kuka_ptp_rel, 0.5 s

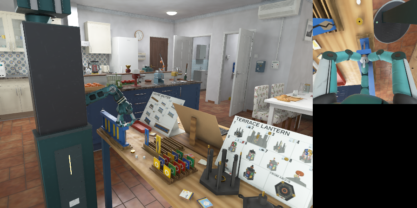R joints 106 5 103 -16 -72 -154, -51 -366 153, 2 0 -100, 66 75 1, 19, tips 0 -19 136, 15 9 136, -15 9 137. Torso joints 837. Base. Camera -1031 190 589, 74 -62 -25, -64 -77 2

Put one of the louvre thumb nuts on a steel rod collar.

PTP_REL {A1 -0.57, A2 1.47, A3 5.29, A4 -0.40, A5 -6.69, A6 -1.83}
GRIP(31.7)
SET_thumb({thumb_x 0.0, thumb_y -4.6, thumb_z 0.3})
SET_index({index_x 5.3, index_y 3.3, index_z 0.3})
SET_middle({middle_x -5.7, middle_y 3.5, middle_z 0.3})
